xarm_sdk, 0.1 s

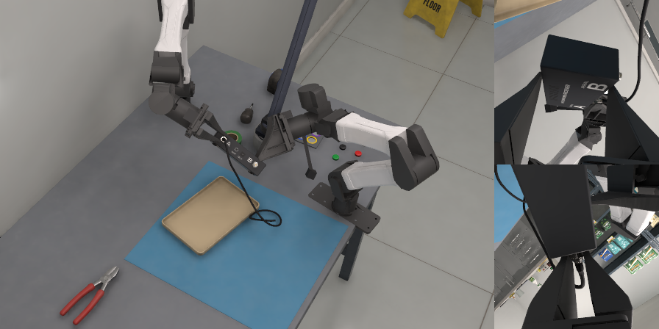R 251 24 220, -27 89 -36, -83 -2 56, 14. L 181 93 146, 81 -54 -21, 50 47 72, 74. Camera 1170 733 1395, -56 -38 -74, -62 79 6
right.set_servo_cartesian([251.2, 24.0, 219.7, 122.7, 48.0, -137.7])
right.set_gripper_position(158)
left.set_servo_cartesian([181.1, 92.5, 146.0, 106.2, 41.0, 67.2])
left.set_gripper_position(843)

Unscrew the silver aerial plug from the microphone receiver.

right.set_servo_cartesian([248.9, 26.8, 219.6, 110.5, 48.8, -137.7])
right.set_gripper_position(476)
left.set_servo_cartesian([181.4, 93.7, 145.1, 106.3, 40.5, 67.4])
left.set_gripper_position(787)
